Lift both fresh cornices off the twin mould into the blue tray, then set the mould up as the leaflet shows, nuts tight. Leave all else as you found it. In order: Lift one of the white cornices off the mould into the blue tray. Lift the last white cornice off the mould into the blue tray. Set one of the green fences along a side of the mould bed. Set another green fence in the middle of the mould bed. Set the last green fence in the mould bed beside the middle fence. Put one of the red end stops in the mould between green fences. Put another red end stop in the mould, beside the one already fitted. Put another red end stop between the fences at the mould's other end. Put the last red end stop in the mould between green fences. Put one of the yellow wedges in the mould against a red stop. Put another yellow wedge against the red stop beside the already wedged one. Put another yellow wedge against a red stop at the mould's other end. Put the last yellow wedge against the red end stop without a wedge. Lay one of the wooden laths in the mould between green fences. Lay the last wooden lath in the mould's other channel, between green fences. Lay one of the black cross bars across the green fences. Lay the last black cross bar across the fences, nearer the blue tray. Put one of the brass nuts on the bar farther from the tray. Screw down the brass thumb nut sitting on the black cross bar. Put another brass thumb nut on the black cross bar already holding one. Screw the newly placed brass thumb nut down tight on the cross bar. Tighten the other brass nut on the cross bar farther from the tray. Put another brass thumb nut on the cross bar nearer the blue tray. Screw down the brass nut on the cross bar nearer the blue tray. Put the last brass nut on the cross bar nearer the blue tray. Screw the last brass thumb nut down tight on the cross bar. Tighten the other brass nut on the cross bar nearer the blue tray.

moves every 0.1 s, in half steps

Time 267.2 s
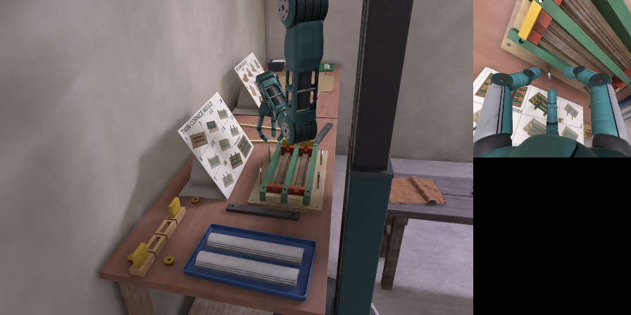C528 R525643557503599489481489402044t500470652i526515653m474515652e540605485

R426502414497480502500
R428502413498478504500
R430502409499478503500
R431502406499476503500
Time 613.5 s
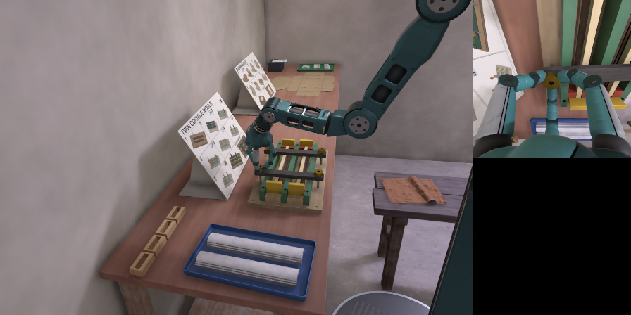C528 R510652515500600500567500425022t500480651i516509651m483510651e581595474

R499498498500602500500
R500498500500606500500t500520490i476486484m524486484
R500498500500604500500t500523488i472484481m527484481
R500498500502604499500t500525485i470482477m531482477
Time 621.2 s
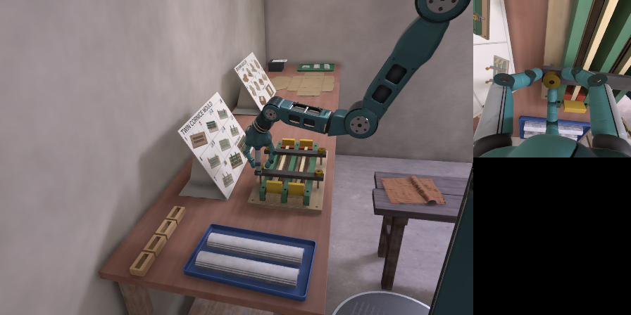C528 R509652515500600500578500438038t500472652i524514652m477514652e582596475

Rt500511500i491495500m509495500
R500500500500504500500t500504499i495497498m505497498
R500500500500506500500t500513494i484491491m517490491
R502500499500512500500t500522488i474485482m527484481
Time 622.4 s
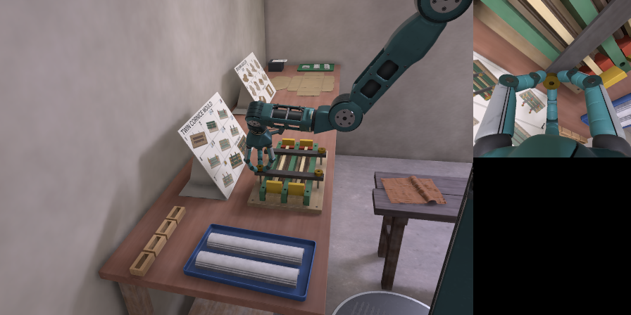C528 R510653515500600500484499401022t500480651i516509650m483510651e569589475

R500498500500606500500
R500496500500604500500
R500496500500600500500
R500496500499582498500
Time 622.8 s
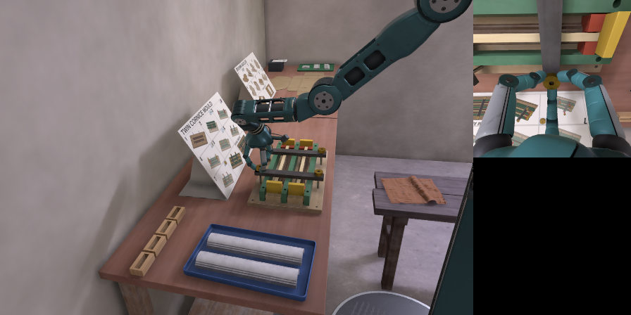C528 R509653515499600500427499431022t500480651i516509650m483510651e555577481

R501496502499546498500
hold
R501496502500502500500
hold
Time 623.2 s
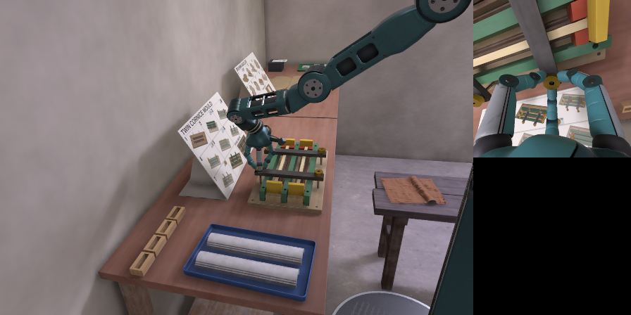C528 R509653515500600500411500455022t500481651i516509650m483510651e551570484

hold
R501498502500498500500t500516492i480489488m521487487
R501498502500494500500t500503499i496498499m504498499
R501498502500488500500t500499500i501500500m499500500
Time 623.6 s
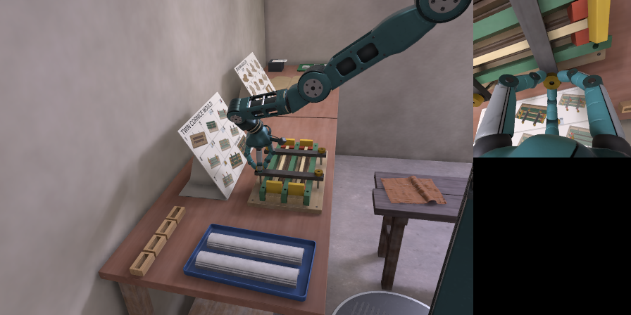C528 R509653515500600499411500454023t500480651i516510651m483510651e551570484

R501498502500478500500t500499500m499501500
R500500500500446500500t500498499i501500499m499501499
R500502500500412500500t500498499i501501499m499501499
R502500499501394502500t500497499i501501499m498501499
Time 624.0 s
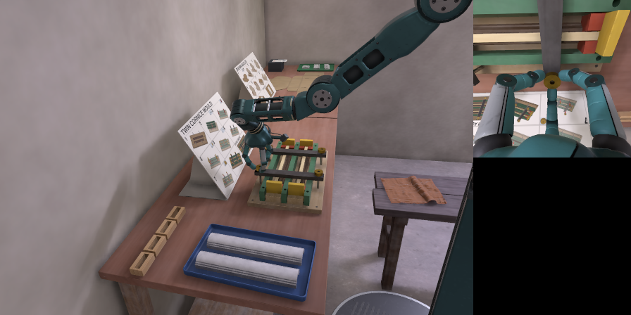C528 R509652515500600499427500432028t500478651i519511651m481511651e558579480

R503500497501392502500t500499500m498501500
R503500497500390500500
R502500499500390500500t500500501i502501501m498501501
R501500502501390502500t500498501m498501501
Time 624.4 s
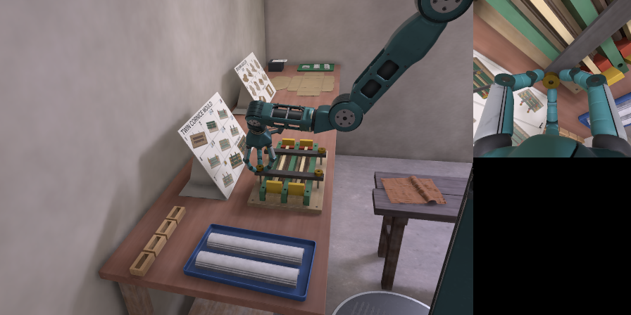C528 R509652514500600499506499400031t500476651i520511651m479512651e572591475

R501500502501390502500i502501501
R501500502500390500500t500498501i502501501m498501501
R501500502501398502500t500498501i502501501
R500500503501434502500i502501501
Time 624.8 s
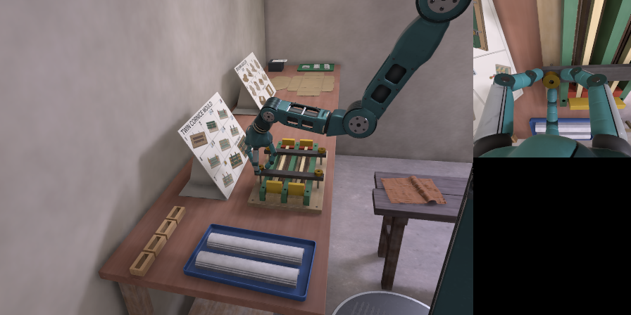C528 R510652514500600499573499432036t500473652i522513652m477513652e582596474

hold
Rt500499500i501501500
R502500499500500500500
R502500499
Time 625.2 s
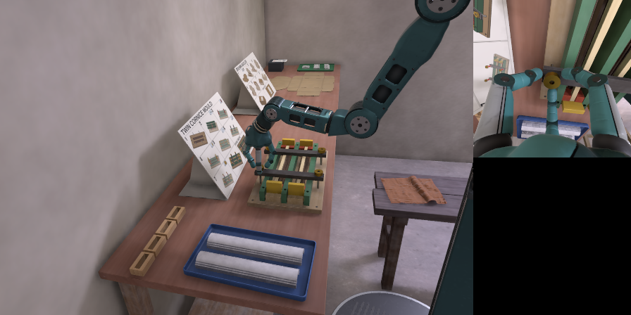C528 R509652515500600500581500441038t500472652i523514652m477514652e583596475

Rt500503500i498499500m502499500
Rt500508500i493496500m507496500
R500500500500502500500t500505500i497499500m502499500
R500500500500504500500t500508497i489494496m511494496
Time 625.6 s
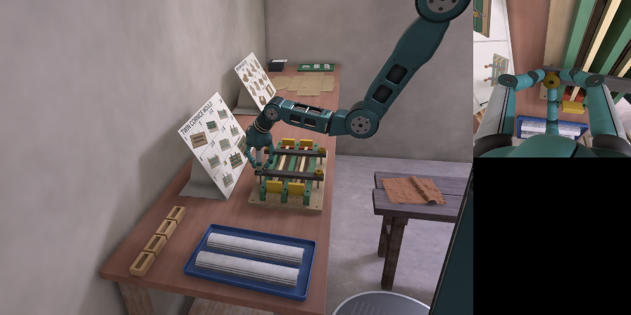C528 R510652515500600500581500441030t500477652i520512652m480512652e583596475

R500500500500508500500t500517491i478487487m523487487
R500500500500516500500t500525486i470482479m531482478
R500498500500530500500i473484481m529483480
R500498500500558500500t500519490i478487486m523486485
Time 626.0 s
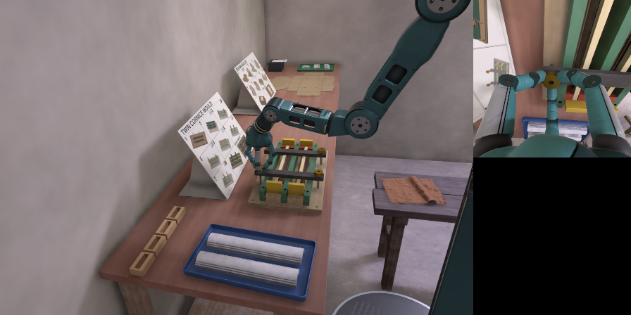C528 R510653515500600500575500434022t500479651i516509650m483510651e582596474

R500498500499586498500
R500498500500602500500
R500498500500606500500t500521489i477486485m525485484
R500498500502606499500t500524487i474484481m528483480
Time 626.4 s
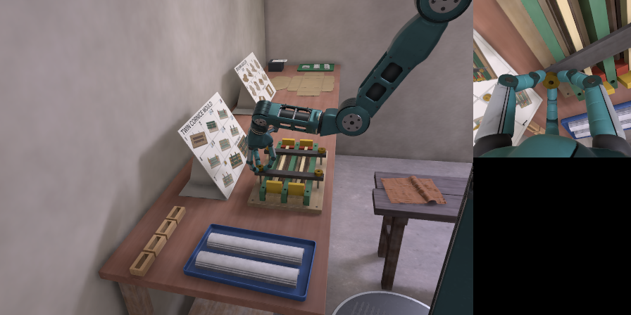C528 R509653514500600499524500403022t500479651i516509650m483510651e574592474

R501498502502604499500t500526485i471483478m531482477
R501498502500604500500t500527484i470482477m532481475
R501498502500606500500i470482477m532481475
R501498502499606498500i470482477m532481475
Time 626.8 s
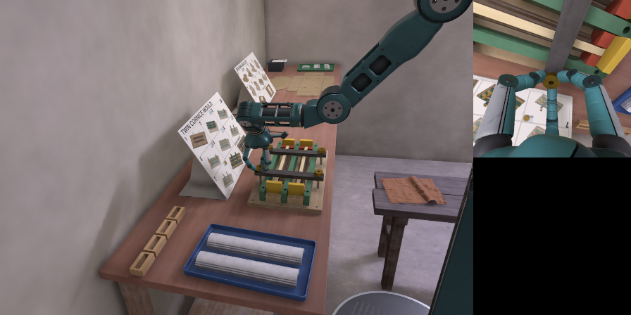C528 R509653514500600500452500412022t500480651i515509650m484509651e561582478

R503498503499598498500
R504498502500564500500
R504496502500526500500
hold
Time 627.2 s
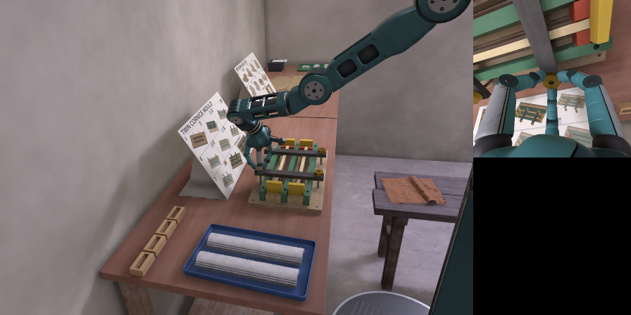C528 R509653515500600501412500452021t500480651i516509650m484509651e551571483

Ri470482477m532480475
Rt500521489i476485484m525484483
R504498502500496500500t500507497i491495496m509494496
R504498502500494500500t500499500i501500500m499500500
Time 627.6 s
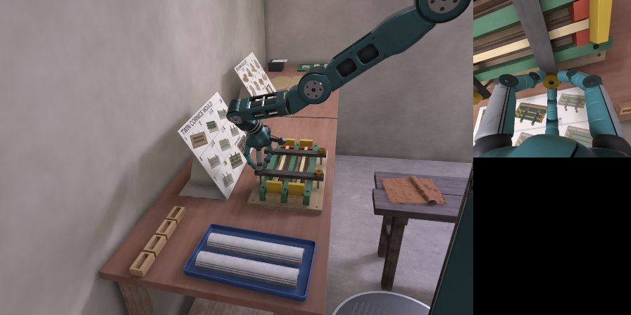C528 R509653515500600500412500452022t500480651i516509651m483510651e551571483

R503500500498488501500t500499500
R503500500498478501500t500498499i501501499m499501499
R503502500498446501500t500498499i501501499m499500499
R500502500500414500500t500497500i501501499m499501499
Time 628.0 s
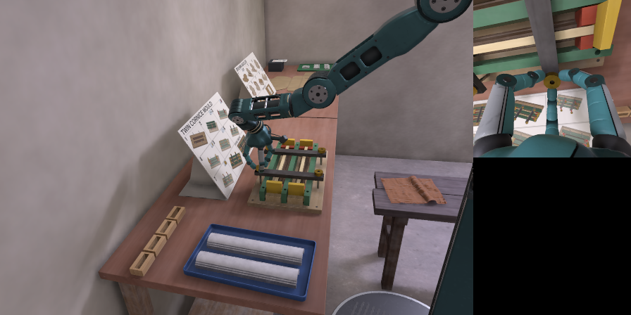C528 R509652515500600500418500442028t500478651i519511651m481511652e555576481

R502502499500396500500t500499501
R502500499501392502500
R502500499501394502500t500499501i502501501m498501501
R502500499500394500500t500499500m498501501
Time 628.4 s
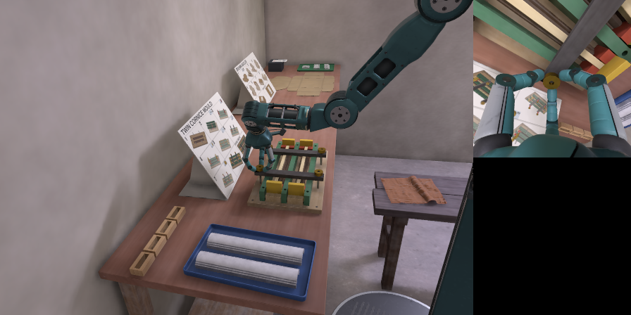C528 R510653515500600500486500401030t500476651i520511650m479512651e569589475

R501500502500394500500t500498500i503502501m498501501
R501500502500394500500t500498500i503502501m498501500
R501500502500396503500t500498501m498501501
R501500502500402503500t500498501i502501501
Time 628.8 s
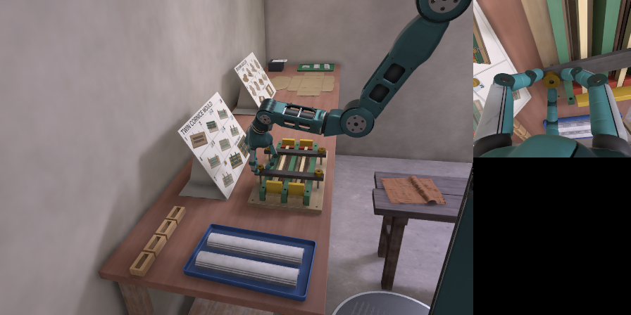C528 R509652514501600499558499418036t500474652i523513652m477513652e580595474

R501500502501436502500
hold
R500502500500496500500
hold
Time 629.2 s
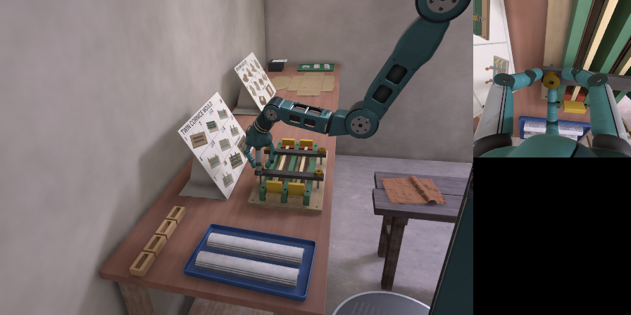C528 R509652515500600500578500438038t500472652i524514652m476514653e583596474

Rt500503500i498499500m503498500
Rt500508500i493496500m508495500
R502500499500502500500t500504500i497498500m503498499
R500500500500504500500t500508497i489494496m511493495
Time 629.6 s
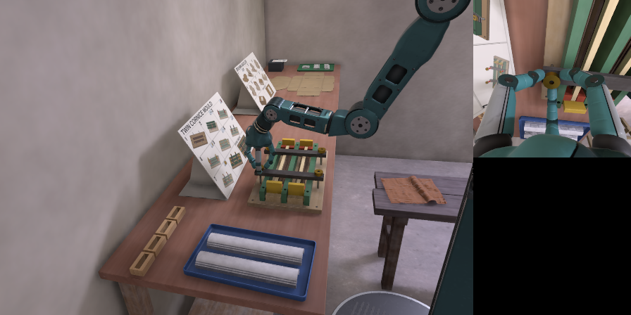C528 R509653515500600500578500438030t500477653i520512652m480511653e583596474

R500500500499508498500t500518491i478487487m523487486
R500500500500516500500t500528484i467481476m533481476
R500498500500530500500t500528483i468481475m533481474
R502498499500558500500t500527484
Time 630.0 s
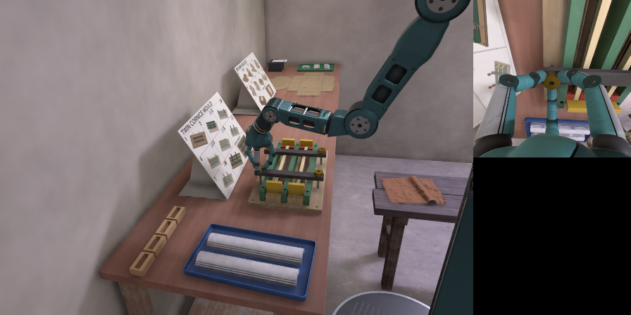C528 R509653515500600500573500431022t500480651i516509651m483510651e582596474

R500498497499586498500i469482476
R500498497502602499500t500526485
R500498497502606499500
R499496498502606499500
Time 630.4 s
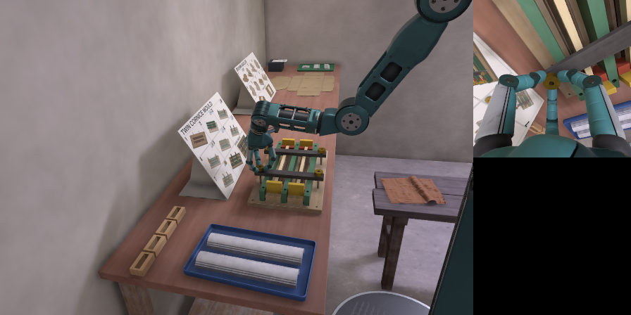C528 R510653515500600500511500401022t500480651i516509651m483510651e573592474

R500496500500606500500
R500498500500606500500
R500496500499604498500
R500496500499600498500
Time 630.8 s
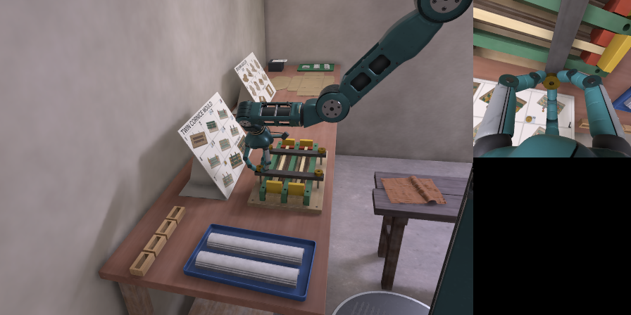C528 R509653515499600500448499414022t500480651i516509651m483510651e560582479

R500498500499592498500
R501496502502566499500
hold
R501496502500508500500
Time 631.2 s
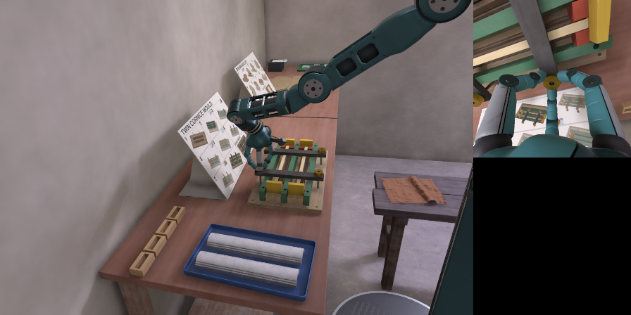C528 R509653515500600500411500455022t500480651i516509651m483510651e551570484

hold
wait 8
Ri468483476m533480474
Ri468483476
Ri468483476
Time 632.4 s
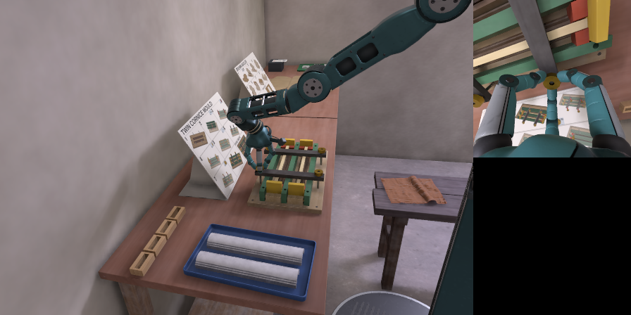C528 R509653515500600500411500455022t500480651i516509651m483510651e551570484

Rt500519491i476488485m525485484
R501496502500498500500t500506498i492496497m508495497
R501498502500494500500t500499500i501500500m499500500
R501498502500488500500t500499500
R501500502500476500500t500499499i501501499m499501499
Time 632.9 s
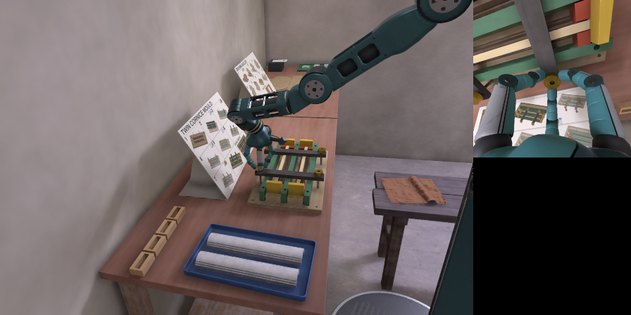C528 R509652515500600500413500450027t500478652i518511652m481511652e551571484

R500500500500448500500t500498499i501501499m499501499
R502500499500420500500t500497499i501501499m498501499
R503500497500406500500m498501500
R503500497500404500500t500499500
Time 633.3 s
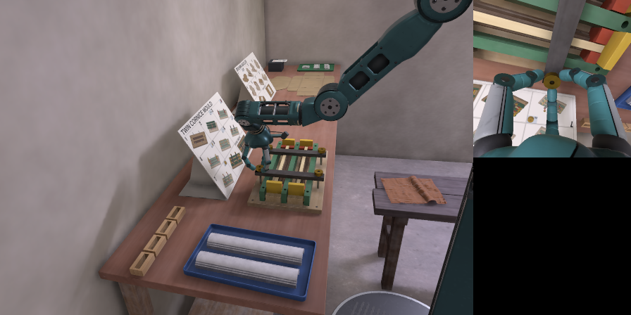C528 R509653515500600499446499416031t500476651i520511651m480512651e561582478

R502500499500404500500t500501500
R500500500501404502500t500499501i503501501m498501501
R500502500501406502500t500498501i503502501m497502501
R501502502500406500500t500497501
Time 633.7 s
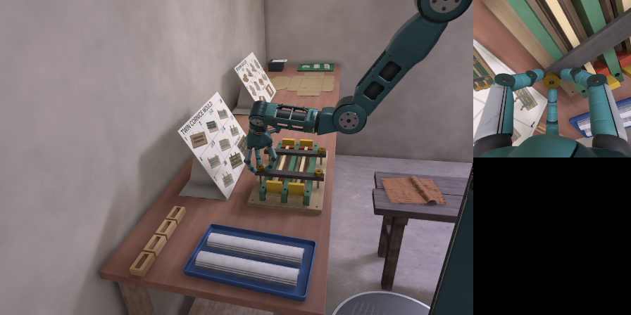C528 R509653515500600500519500402034t500474651i522513651m478513652e573592474

R501500502500404500500t500498501i503501501m498501501
R501500502501412502500
R501500502501446502500t500499501
hold
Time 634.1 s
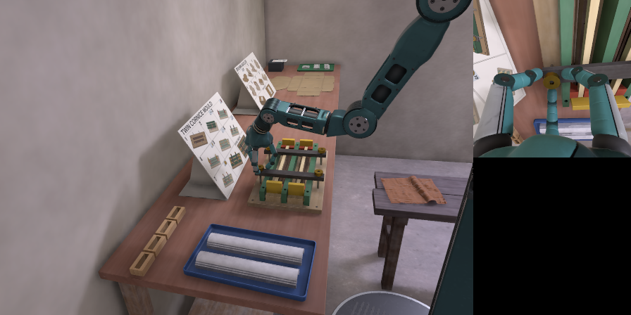C528 R509653515500600500564500423038t500473652i524514652m476514652e581595474

hold
Rt500501500
Rt500507500i495497500m505497500
R502500499500502500500t500511500i491495500m510494500
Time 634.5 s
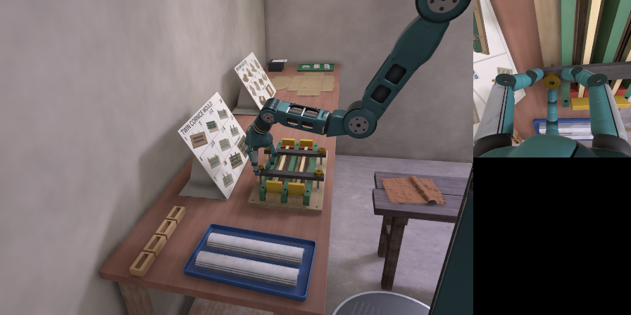C528 R509653515500600500563500423033t500476653i522513652m478513653e581595474

R502500499500504500500t500507497i491495497m509495496
R502500499500508500500t500517492i479488489m521488488
R502500499499516498500t500526484i470483478m531482476
R500498500500530500500t500529483i469482476m533481475
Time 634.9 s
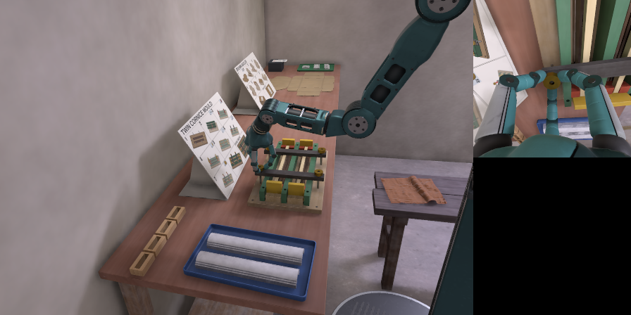C528 R509653515500600500559500419023t500480652i516509651m483510651e580595474

R502498499500562500500
R502496499500594500500t500525486i471483479m529483479
R502496499499612498500t500520490i477486485m524486485
R502496499499616498500t500523487i474484481m527484481
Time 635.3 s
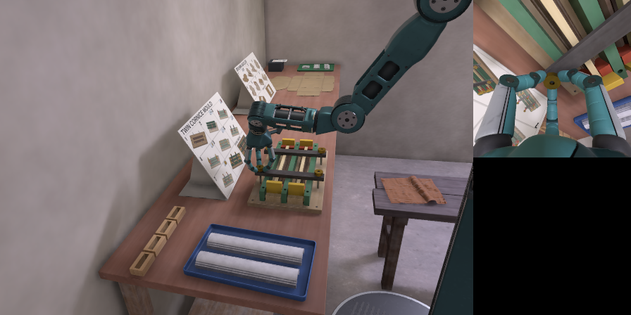C528 R509653515500600499494499400022t500480651i516509651m483510651e572591475

R502498499502616499500t500526485i471483478m530482478
R502496499502614499500t500527484i469482476m532481476
R502496499500608500500m531481476
R502496499499602498500
